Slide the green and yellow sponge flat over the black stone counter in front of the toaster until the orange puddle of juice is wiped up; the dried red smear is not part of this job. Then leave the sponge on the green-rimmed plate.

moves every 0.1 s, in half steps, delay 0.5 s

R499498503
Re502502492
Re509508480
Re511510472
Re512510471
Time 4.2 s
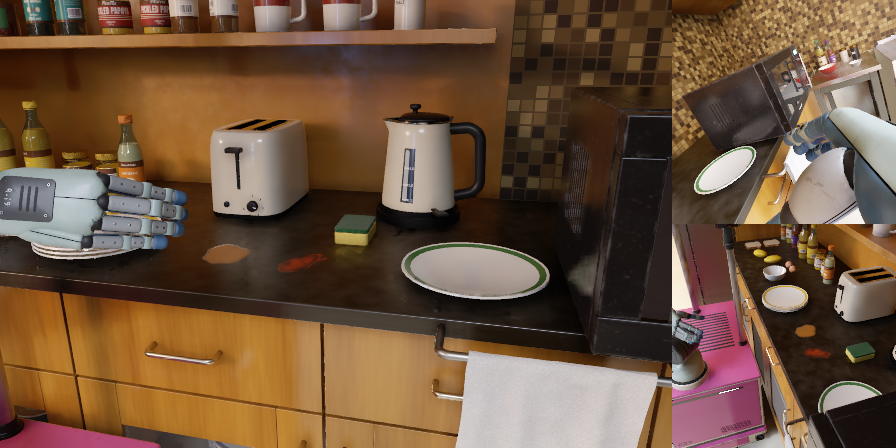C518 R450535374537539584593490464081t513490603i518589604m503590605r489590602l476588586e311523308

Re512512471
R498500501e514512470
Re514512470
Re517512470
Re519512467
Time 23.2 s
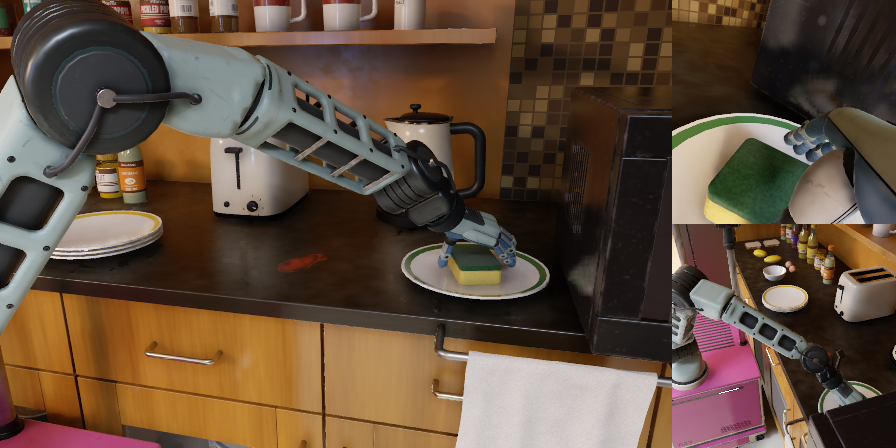C518 R553581454511591539599486503081t513489603i518589604m503590605r489590602l477585587e445505372

R448412471e443466463
R443424470e437466464
R448446474e443472474
R462464481
R476480489
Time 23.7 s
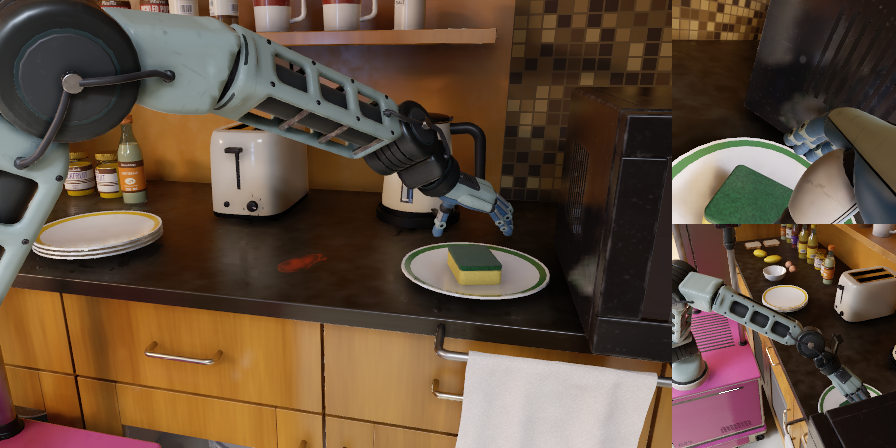C518 R549565452512591540599486503081t513489603i518589604m503590605r489590602l477585587e441501367

hold
hold
hold
hold
hold
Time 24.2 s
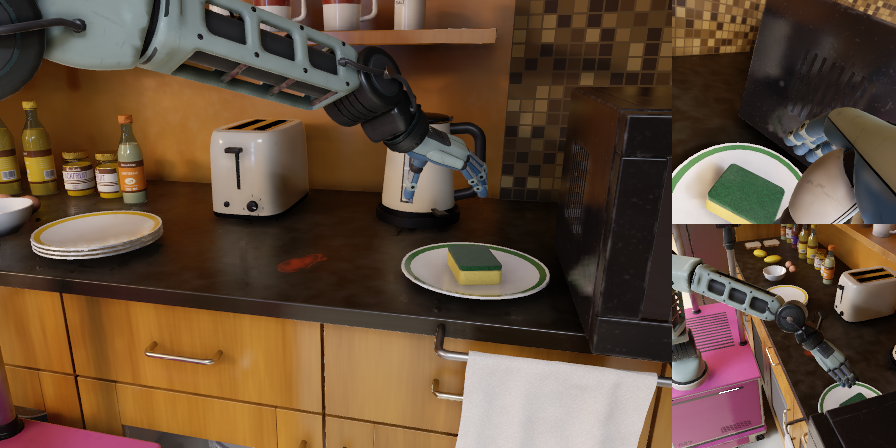C518 R537550446512591540599486503081t513489603i518589604m503590605r489590602l477586587e426494360

R497498499
hold
hold
hold
hold
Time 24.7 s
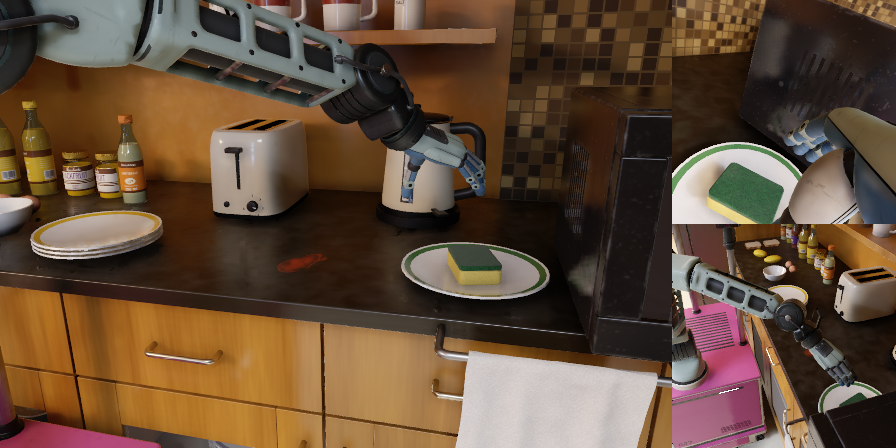C518 R536549445512591539599486503081t513489603i518589604m503590605r489590602l477586587e425493359

hold
hold
hold
hold
hold
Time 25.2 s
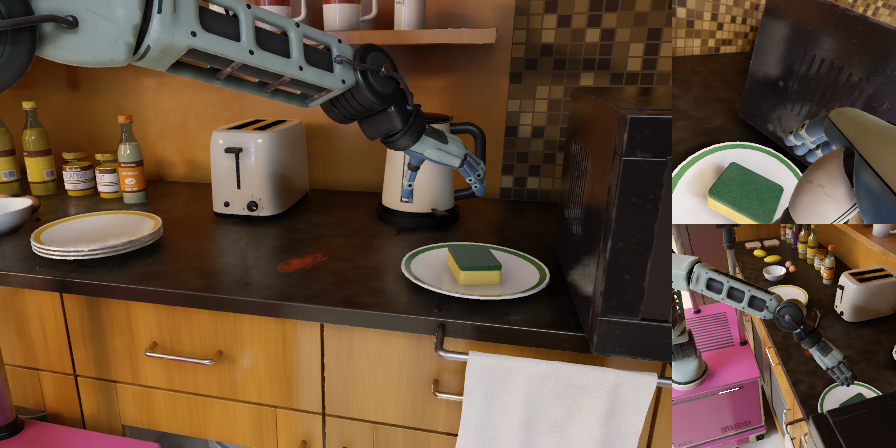C518 R536550445512591540599486503081t513489603i518589604m503590605r489590602l477587587e424493359

hold
hold
hold
hold
hold
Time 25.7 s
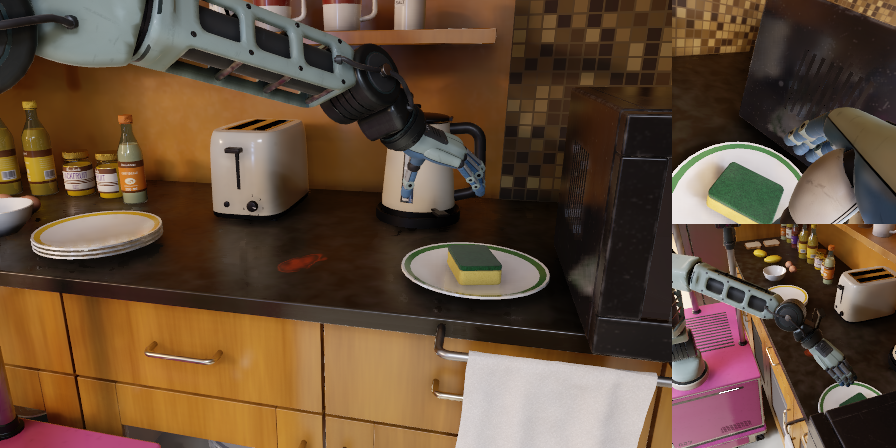C518 R536550445512591539599486503081t513489603i518589604m503590605r489590602l477587586e424493359

done
